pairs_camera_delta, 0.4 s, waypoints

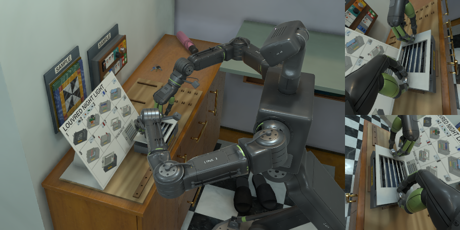R -34 0 1798, -5 81 58, -80 32 -51, 14, tips 8 32 124, 24 58 124, 7 63 125, -10 43 56, -22 42 51. L -92 91 1673, -3 77 64, 23 63 -74, 14, tips 14 -33 124, 23 -62 125, 6 -62 124, -10 -42 56, -22 -41 51. Base. Camera 1181, 2 -80 -61

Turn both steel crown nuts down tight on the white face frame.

R: position x=-2 y=+0 z=-1 rotation rx=-0.2 ry=+3.2 rz=+2.7 grip=-14 thumb thumb_x=+13 thumb_y=+16 thumb_z=-5 index index_x=-2 index_y=-4 index_z=-2 middle middle_x=-1 middle_y=-8 middle_z=-3 ring ring_x=+0 ring_y=+0 ring_z=+0 little little_x=+1 little_y=-1 little_z=+1 | L: position x=+1 y=-1 z=+1 rotation rx=+0.1 ry=+0.2 rz=+0.0 grip=-14 thumb thumb_x=+7 thumb_y=-32 thumb_z=-14 index index_x=-2 index_y=+16 index_z=-6 middle middle_x=-1 middle_y=+10 middle_z=-4 ring ring_x=+0 ring_y=-2 ring_z=-1 little little_x=+0 little_y=+0 little_z=+0 | base forward=+0 left=+0 turn_left=+0.0
